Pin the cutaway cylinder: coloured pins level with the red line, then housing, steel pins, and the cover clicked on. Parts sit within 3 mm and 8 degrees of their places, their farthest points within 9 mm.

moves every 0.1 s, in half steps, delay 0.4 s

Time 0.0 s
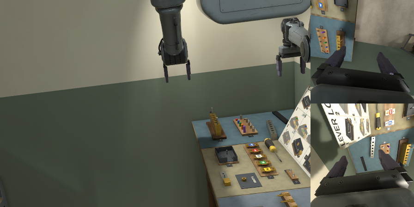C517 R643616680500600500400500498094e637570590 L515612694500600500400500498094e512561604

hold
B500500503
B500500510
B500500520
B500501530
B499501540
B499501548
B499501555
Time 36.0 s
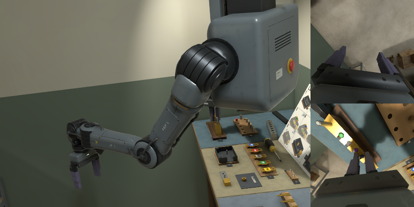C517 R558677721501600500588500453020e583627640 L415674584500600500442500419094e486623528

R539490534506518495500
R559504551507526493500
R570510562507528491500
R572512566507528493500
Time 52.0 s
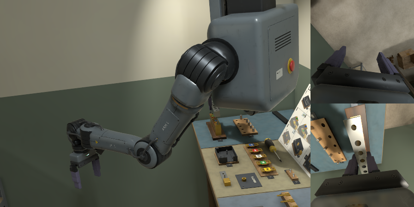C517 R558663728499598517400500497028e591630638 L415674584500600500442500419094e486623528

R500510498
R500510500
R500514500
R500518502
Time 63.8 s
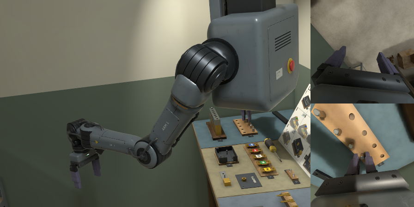C517 R602688740500600500412500548021e595620653 L415674584500600500442500419094e486623528

hold
hold
hold
R500494500
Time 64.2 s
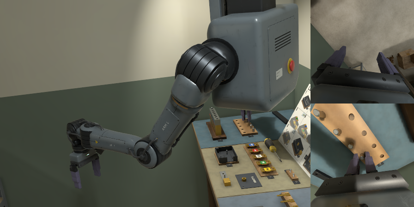C517 R602689740500600500412500547015e595620653 L415674584500600500442500419094e486623528

R500482500
R492470499
R476460496
R455454494
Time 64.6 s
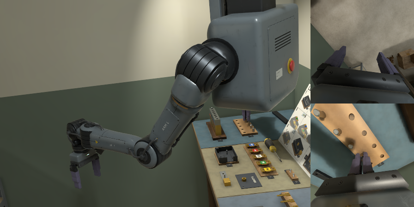C517 R602688740500600500412500548010e595620652 L415674584500600500442500419094e486623528

R437452492
R429450489
R424448487500500500500
R425450489
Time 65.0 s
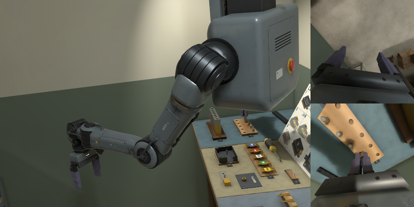C517 R598681739500600500412500548010e596621651 L415674584500600500442500419094e486623528

R425452489
R423460491
R417472494
R423488497
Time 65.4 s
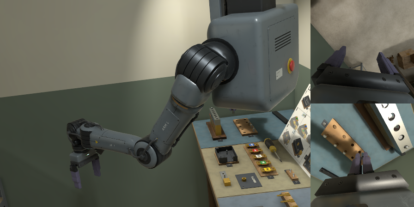C517 R582670737500600501412500547010e593622649 L415674584500600500442500419094e486623528

R440504498
R464508499
R486504501
hold
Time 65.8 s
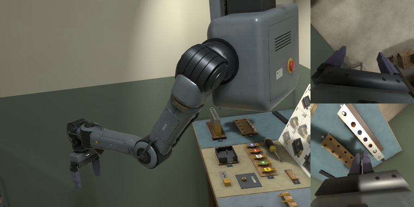C517 R564662735500600500412500547010e589620651 L415674584500600500442500419094e486623528

hold
R500500498
R500504498
R500510496
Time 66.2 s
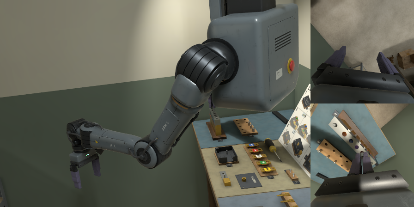C517 R558663734500600500412500548010e584619651 L415674584500600500442500419094e486623528

R500512498
R500512500
R500512502
R500514500
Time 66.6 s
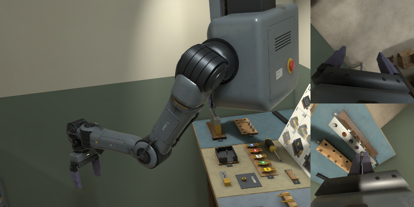C517 R558664734500600500412500548010e584619651 L415674584500600500442500419094e486623528

R500514500
R500514500
R500510500
R500506500
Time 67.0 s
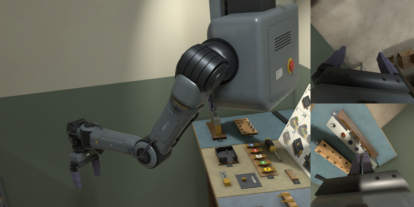C517 R558667734500600500412500547010e583620650 L415674584500600500442500419094e486623528

R500504500
hold
hold
hold
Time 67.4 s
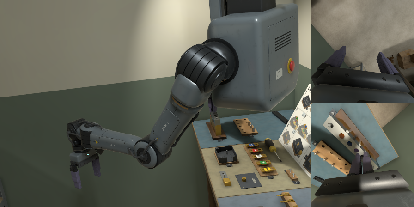C517 R558669734500600500412500548010e582620650 L415674584500600500442500419094e486623528

hold
R500500500500500500510
hold
hold
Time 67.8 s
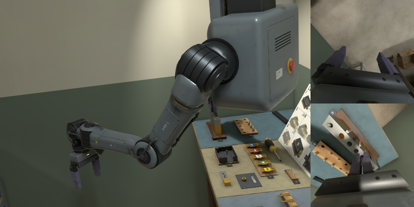C517 R558670734500600500412500548010e582620650 L415674584500600500442500419094e486623528

hold
R500498500
R500492500
R504484500
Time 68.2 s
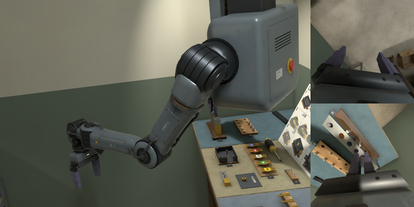C517 R558670734500600500412500548020e582620650 L415674584500600500442500419094e486623528

R520478500500504500500
R540480500500508500500
R564492500500510500500
R580508497500510500500
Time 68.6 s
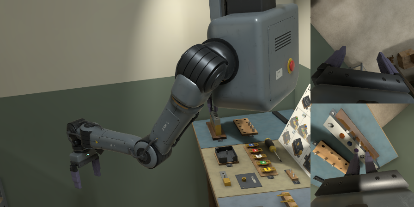C517 R558668734500600500412500547020e583620650 L415674584500600500442500419094e486623528

R583524490500512500500
R579532487500514500500
R577538485500514500500
R577538487500514500500
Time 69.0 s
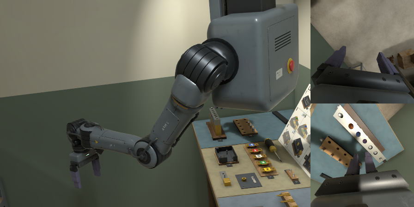C517 R569665734500600501415500553020e588621650 L415674584500600500442500419094e486623528

R579538485500514500500
R575538485500512500500
R557536489500510498500
R536530495500508498500
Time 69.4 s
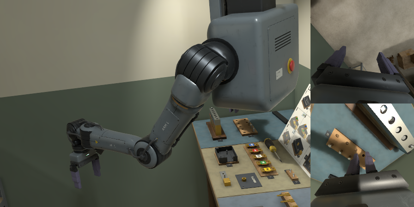C517 R587673732500600501421499561020e595625645 L415674584500600500442500419094e486623528

R516518499
hold
R500500500
hold
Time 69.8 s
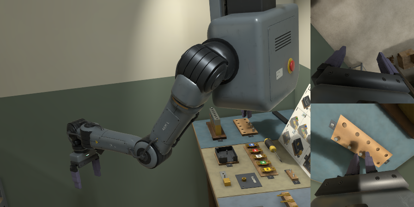C517 R602682729500600500427500569020e599628642 L415674584500600500442500419094e486623528

R500502500
R500512500e493496509
R498522500e487494509
R498526502e488498503
R500524500
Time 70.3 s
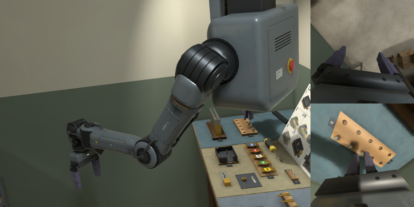C517 R602683729500600500427500569020e599628641 L415674584500600500442500419094e486623528

R500514498
hold
hold
hold
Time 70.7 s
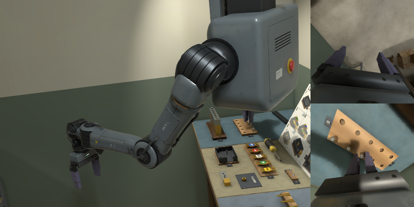C517 R602687729500600500427500569020e597627643 L415674584500600500442500419094e486623528

hold
R500500500500500500480
hold
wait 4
R500498500
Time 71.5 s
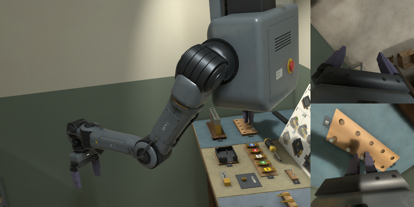C517 R602688729500600500427500569020e596628642 L415674584500600500442500419094e486623528

R500490500
R498478500
R486466501
R468456501
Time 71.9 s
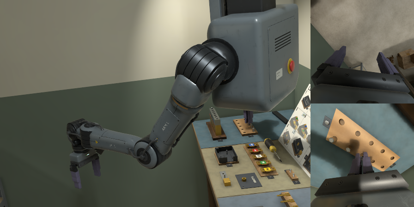C517 R602688729500600500427500569010e596628642 L415674584500600500442500419094e486623528

R448452499
R432450498
R426448499
R426450501
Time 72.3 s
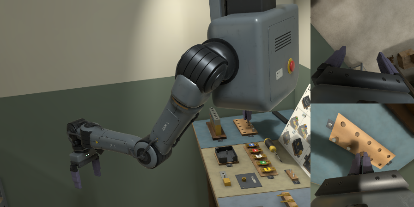C517 R600682729500600501427500569010e598628642 L415674584500600500442500419094e486623528

R426450501
R424452499
R418464500
R418480500
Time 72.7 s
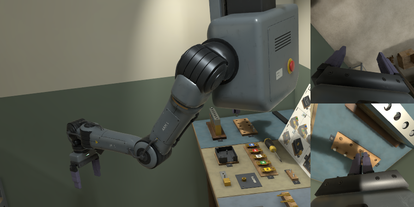C517 R583670728500600501427500569010e598626645 L415674584500600500442500419094e486623528

R430496499
R448506499
R474508498
hold
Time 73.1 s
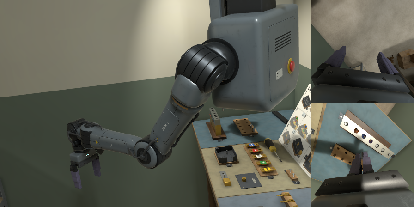C517 R567662728500600500427500569010e595624648 L415674584500600500442500419094e486623528

hold
hold
R498504500502500498500
R498508498504500496500
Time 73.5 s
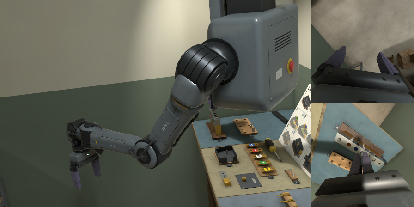C517 R558663728500600500427500569010e588622649 L415674584500600500442500419094e486623528

R500512498
R500512500
R500512500
R500514500
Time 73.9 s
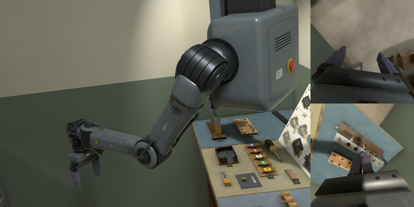C517 R558663728501600501427500569010e588622649 L415674584500600500442500419094e486623528

R500516500
R498514500
R500510500
R500508500
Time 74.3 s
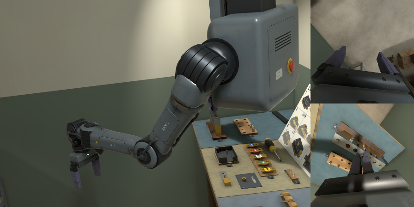C517 R558666728502600502427500569010e588623648 L415674584500600500442500419094e486623528

hold
hold
hold
R500500500500500500511
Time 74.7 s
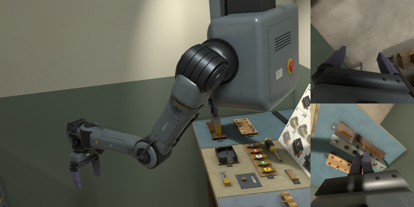C517 R558669728502600502427500569010e586623647 L415674584500600500442500419094e486623528

hold
hold
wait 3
R500494500
R500486500
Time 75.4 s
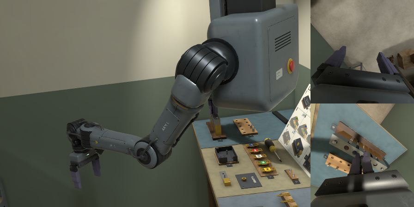C517 R558669728502600502427500569019e586623647 L415674584500600500442500419094e486623528

R512484497
R531488493
R555498489
R577512483
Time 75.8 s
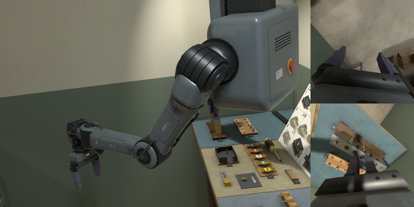C517 R557668727502600502427500569021e586623647 L415674584500600500442500419094e486623528

R586522480498500502500
R586526478
R586526478
R588524480498500500500
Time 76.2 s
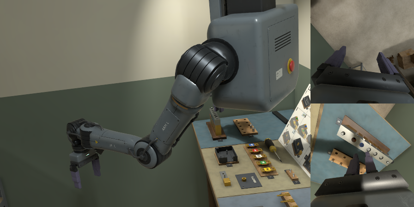C517 R566667726502600502427500569021e592625646 L415674584500600500442500419094e486623528

R586526480
R583528482
R563534484
R533538491
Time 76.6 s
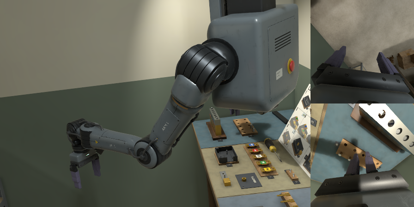C517 R586673721500600501427499569021e601630638 L415674584500600500442500419094e486623528

R510532497498498500500
R500514500
hold
hold
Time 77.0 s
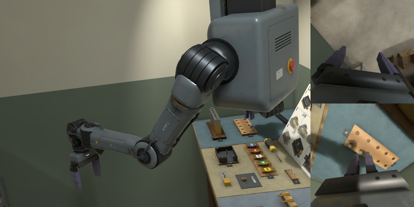C517 R602679718500600501427500569021e605633633 L415674584500600500442500419094e486623528

hold
R500512502502502500500
R502524502
R500528500
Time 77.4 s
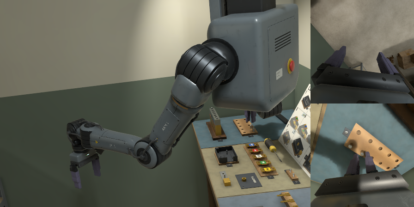C517 R603682718500600500427500568021e604633632 L415674584500600500442500419094e486623528

R500524500
R500514500
hold
hold
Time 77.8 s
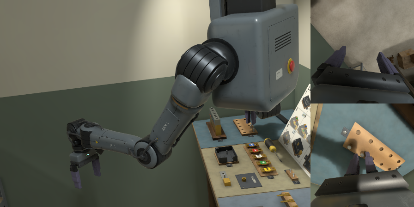C517 R603686718500600501427500569021e602633632 L415674584500600500442500419094e486623528

hold
R500500500500500500479
hold
hold
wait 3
